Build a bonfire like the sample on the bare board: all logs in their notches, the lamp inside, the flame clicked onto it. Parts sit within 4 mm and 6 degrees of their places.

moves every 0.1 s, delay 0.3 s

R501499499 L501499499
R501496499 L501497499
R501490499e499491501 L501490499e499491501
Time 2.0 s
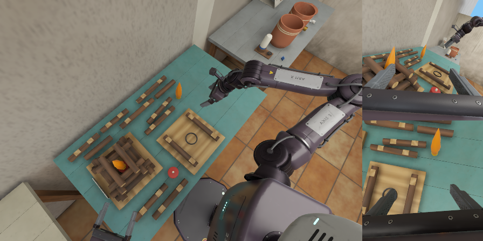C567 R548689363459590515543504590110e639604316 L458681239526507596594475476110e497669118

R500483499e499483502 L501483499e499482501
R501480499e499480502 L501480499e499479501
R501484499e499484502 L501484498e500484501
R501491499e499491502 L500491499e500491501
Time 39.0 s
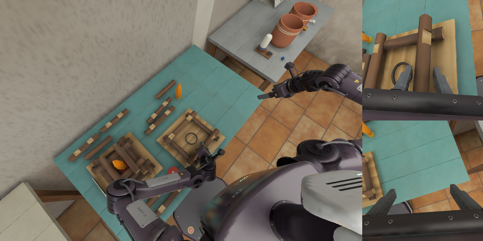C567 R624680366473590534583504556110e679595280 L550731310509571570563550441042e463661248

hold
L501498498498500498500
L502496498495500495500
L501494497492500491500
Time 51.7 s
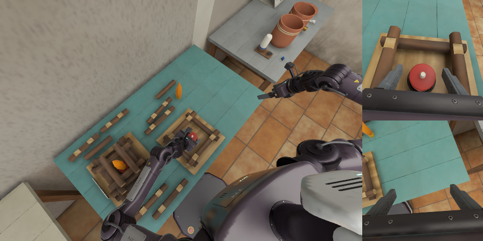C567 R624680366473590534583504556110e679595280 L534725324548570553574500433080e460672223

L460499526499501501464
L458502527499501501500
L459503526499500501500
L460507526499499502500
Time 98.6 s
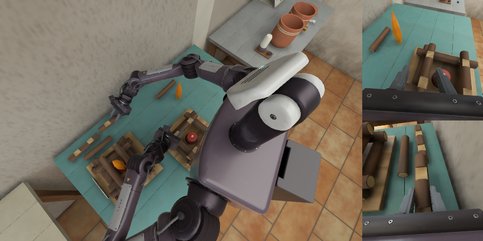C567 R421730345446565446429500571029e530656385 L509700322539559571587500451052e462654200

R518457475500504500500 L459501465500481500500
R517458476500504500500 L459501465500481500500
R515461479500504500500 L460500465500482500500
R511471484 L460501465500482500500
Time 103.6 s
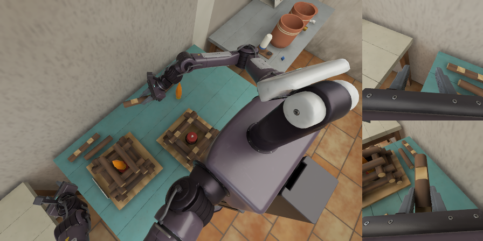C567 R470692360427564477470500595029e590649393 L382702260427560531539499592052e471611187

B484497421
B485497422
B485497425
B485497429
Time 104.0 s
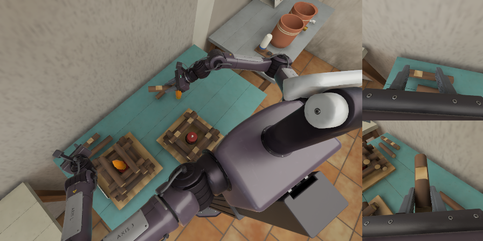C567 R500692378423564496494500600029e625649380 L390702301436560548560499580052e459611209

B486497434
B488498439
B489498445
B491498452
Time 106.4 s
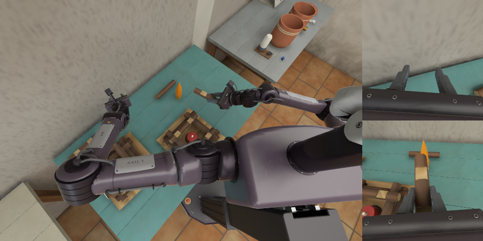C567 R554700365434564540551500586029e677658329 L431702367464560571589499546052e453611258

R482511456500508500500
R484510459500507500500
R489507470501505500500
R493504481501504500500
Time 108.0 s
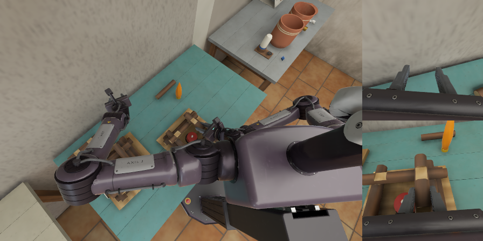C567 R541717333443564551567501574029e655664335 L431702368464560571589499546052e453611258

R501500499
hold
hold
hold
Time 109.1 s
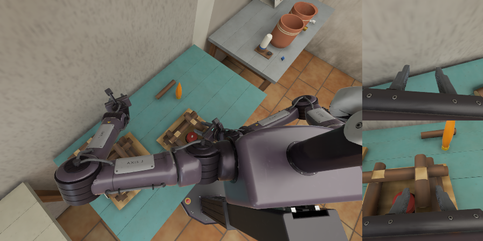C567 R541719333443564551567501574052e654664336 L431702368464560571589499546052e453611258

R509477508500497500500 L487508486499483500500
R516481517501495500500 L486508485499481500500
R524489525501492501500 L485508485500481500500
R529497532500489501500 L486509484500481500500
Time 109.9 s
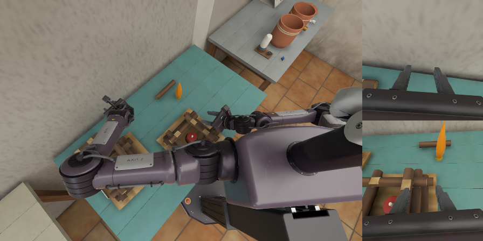C567 R550707345437564544558501582052e675663327 L420709357437561548560499580046e452616262

R533505535500488500500 L486508483499481500500
R533505536500488500500 L487507484499481500500
R533505536500488500500 L488508484500481499500
R533505535500488500500 L488508483500481499500
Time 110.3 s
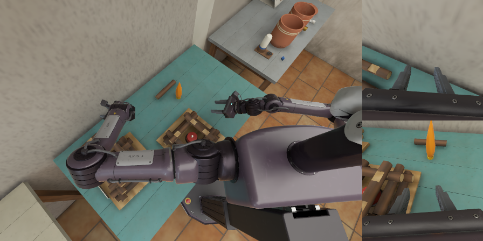C567 R564710362430564532542500591052e687653324 L414713350426562528535499594046e451622268

R533504535500488500500 L487507483500481500500
R533504535500489500500 L488508483500481500500
R533505535500488500500 L488508483500481500500
R533505534500488500500 L489507483499481499500
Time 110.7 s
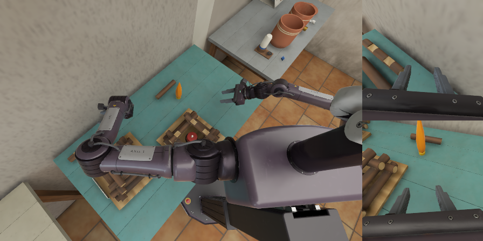C567 R578712379426564519524500597052e690647325 L408717343422563505507500600046e452629275

R531504532500489500500 L489507484500481499500
R528504530500490500500 L489507484500481500500
R522502522500493500500 L489507483500482500500
R515500514500496500500 L489507483500482500500
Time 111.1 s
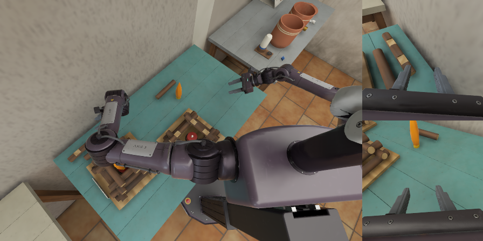C567 R590715394424564506508500600052e684643332 L403720336424563486481500598046e454636283

R508500505501498500500 L490506483500481500500
R503500500 L491506484500481500500
L491506485501483500500
L492505487501484500500
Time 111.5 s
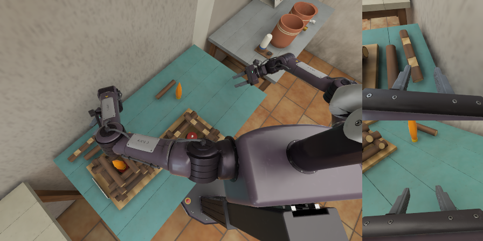C567 R601716407423564496495501600052e674639340 L397725329433564462451500587046e458642292

L494503490500488500500
L498501492500492500500
L500499494
hold
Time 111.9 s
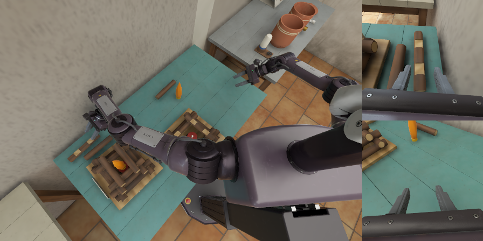C567 R601716407423564496494500600052e674639340 L393728322446564446429500570046e465647304

L501498497
L501498498500500500500
L502498498
L502500498500500500508
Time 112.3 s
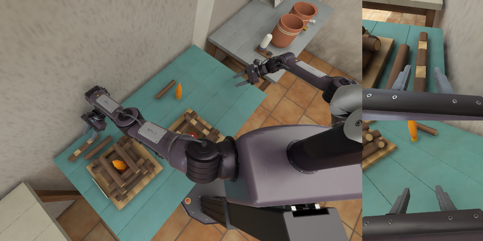C567 R601716407423564496494500600052e674639340 L392729321450564442424500565046e468648309

L498506493
L494513488e504508500
L490521484e504512497
L488524482501500500492e505514497
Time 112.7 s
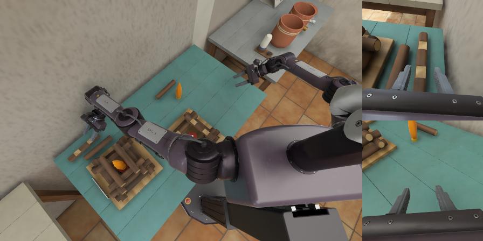C567 R601716407423564496494500600052e674639340 L392729320450564442424500565046e469648309

L491519485e504511498
L495510491e503507498
L499503496
hold
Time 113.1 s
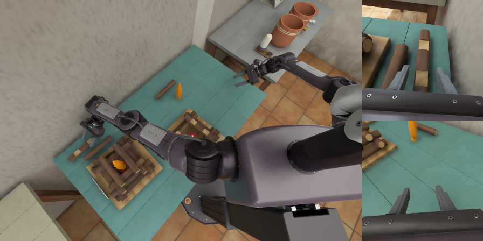C567 R601716407423564496494500600052e674639340 L387738314451565441424500564054e470653308

hold
L502498499500501500462
hold
L502498498
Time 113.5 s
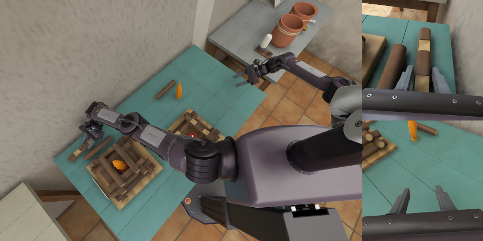C567 R601716407423564496494500600052e674639340 L386741312451565442424500565038e471655307

hold
hold
hold
hold
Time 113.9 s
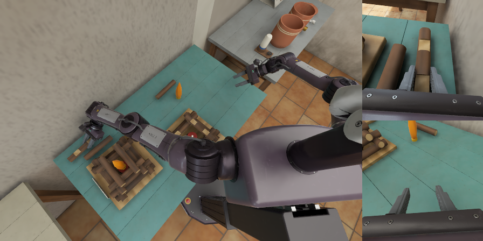C567 R601716407423564496494500600052e674639340 L386741312450565442424500565029e471655307

hold
L503497497
hold
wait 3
Le496501493
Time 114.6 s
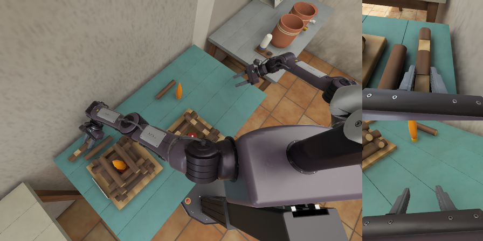C567 R601716407423564496494500600052e674639340 L386741312450565442424500565029e470655307

Le492504483
Le492505481
Le494507483
Le496508485
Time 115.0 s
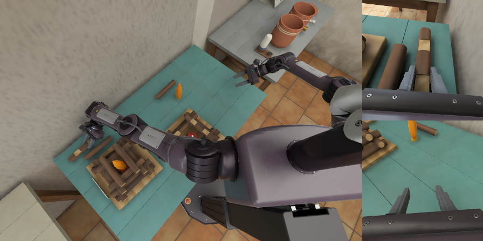C567 R601716407423564496494500600052e674639340 L386741312450565442424500565029e469655305

Le498508486
Le500509486
Le501510487
Le502511488
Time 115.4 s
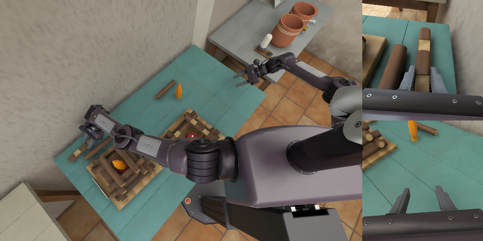C567 R601716407423564496494500600052e674639340 L386741312450565442424500565029e466657296

L501498499500500501500e503511489
Le504511490
Le505510492
Le505509494
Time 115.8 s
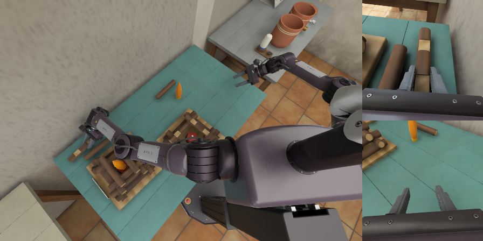C567 R601716407423564496494500600052e674639340 L386741312451565442424500565029e466661289

Le505508496
Le506508498
hold
Le506506502
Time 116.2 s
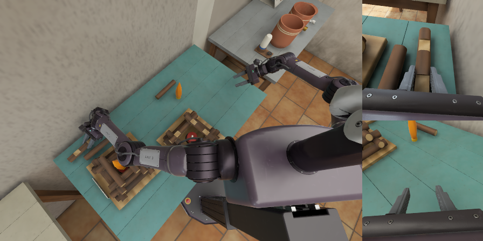C567 R601716407423564496494500600052e674639340 L386741312450564442424500565029e468666284

hold
R503496500500502500500 L502495498e504504501
R506492501500505500500 L502489499
R511486503500509501500 L508483501500502500500
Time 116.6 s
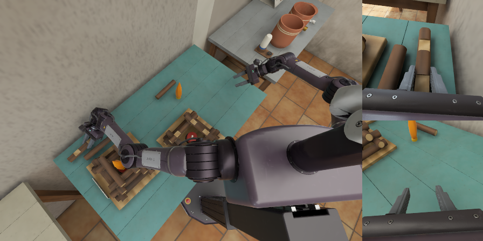C567 R601716407423564496494500600052e674639340 L386741312451565442424500565029e470669283

R515479505500512502500 L514476504500505500500
R518473507500515502500 L525474509500509500500
R519469508501517502500 L535475515500513500500
R518468508501516502500 L543480519500515500500
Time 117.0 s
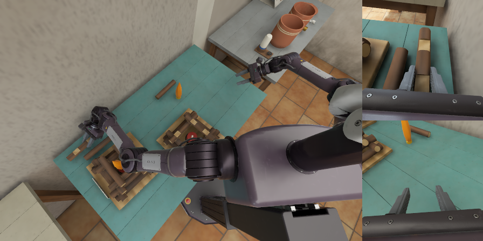C567 R604712409423563503505500600052e678639337 L388736313449565443426500567029e471671279

R516469508500514502500 L547485521500517500500
R512475506500511501500 L548488522499518500500
R508483503501507501500 L548489522499518500500
R504491501501503501500 L549489522500519500500
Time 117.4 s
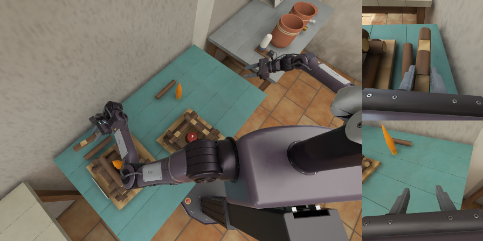C567 R612698413424561522528500596052e690637328 L403726321438565455441500581029e472672265

R502497499500501500500 L550490521500519500500
L551489520500518500500
L551489520500519500500
L551489519500519500500
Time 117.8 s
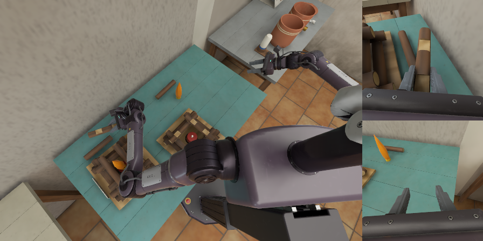C567 R614692415426560530537500593052e694636324 L425721332428565475467500594029e472671257

L551489518500519500500
L552489517501519500500
L552489516501519500500e491491516
L552489515500519500500e493493519
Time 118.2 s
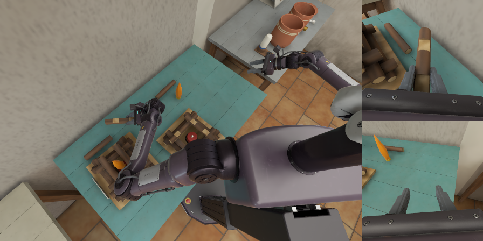C567 R615693415426561530537500593052e695636324 L447717342424564496495500600029e469667256

L553489514500519500500e497497520
L554489512500519500500e499500521
L554489511500519499500e502504522
L554489510500519499500
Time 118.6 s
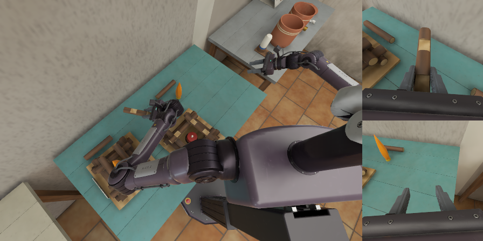C567 R615692415426561530537500593052e695636324 L470712350426564518524500597029e464663262

L555490509500519500500
L556491507501519500500
L556493506501519500500
L556495504500519500500
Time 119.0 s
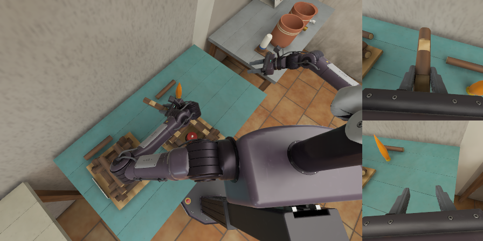C567 R615693415426561529537500593052e695636324 L494707355434565539551500586029e464663271

L556497503500519500500
R500499499 L557498501500519499500
L557498500500519499500
L557498499500519500500
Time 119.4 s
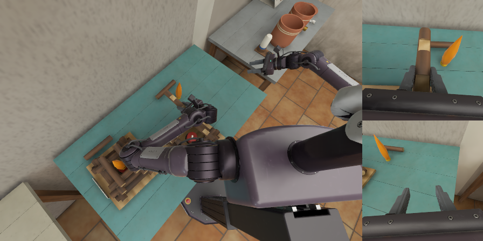C567 R615693415426561530537500593052e695636324 L519705359448564556573500568029e469668282

L558498498500519500500
L557498497500519499500
L557498497500519499500
L555498496500518500500
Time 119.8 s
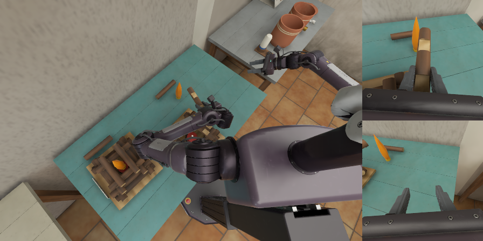C567 R615693415426561530537500593052e695636324 L545704360466564569590500544029e479674295

L551498495500517500500
L538499496500513500500
L525499497499508499500
L511499498500504499500
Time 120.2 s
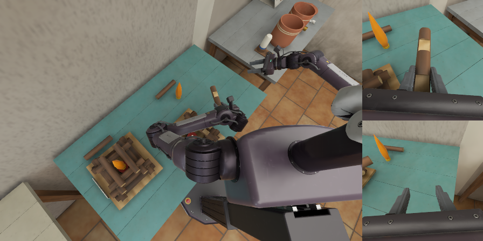C567 R615693415426560530537500593052e695636324 L570703360487564576599500517029e491677306

L502499498
L499499499500501500500
hold
hold
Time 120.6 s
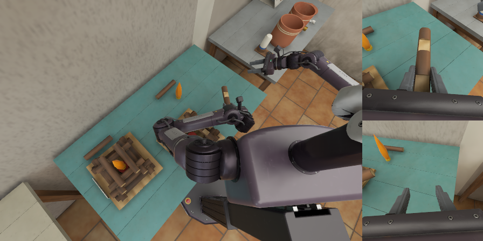C567 R615693415426560530537500593052e695636324 L580703360496564576600500506029e497677311

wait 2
L498499499
R498499499 L496500499
R497499498 L496501500
hold
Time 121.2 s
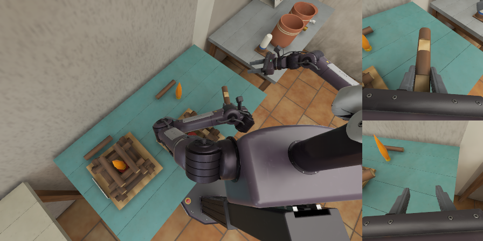C567 R615693415426560530537500593052e695636324 L580703360496565576600500505029e497677311

R499499499 L499499499
hold
hold
B499500503
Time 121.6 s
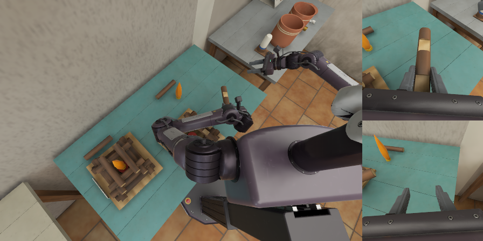C567 R614693415426560530537500593052e695636324 L579704360496565576600500505029e496676311

B497499512
B495498523
B493496534
R499499498 B491495544
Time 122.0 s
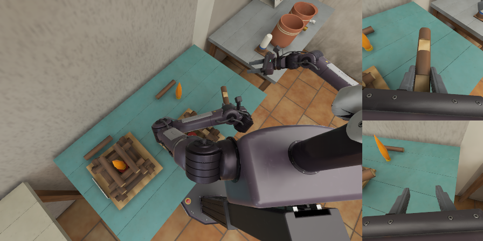C567 R614693415426560529537500593052e694636324 L579703360495565576600500506029e496676311

B488494554
B487494561
B486493567
B485493572
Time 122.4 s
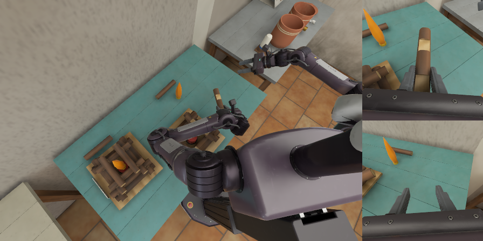C567 R597693414423560520525500597052e689636332 L568703355487565575598500518029e493676299

B484492575
B483492577
B484492576
B484492573
